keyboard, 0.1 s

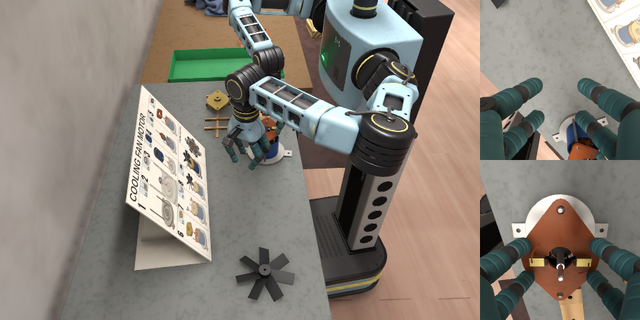R 59 751 903, 0 100 0, -99 0 11, 54, tips 19 -35 131, 19 36 131, -19 35 131, -19 -35 131. L -2 680 695, 0 100 0, -84 0 54, 32, tips 19 24 131, 19 -24 131, -19 -24 131, -19 24 131. Base. Camera 866, -2 70 71, 100 3 0

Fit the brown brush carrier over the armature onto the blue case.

R> a1 f7 x15
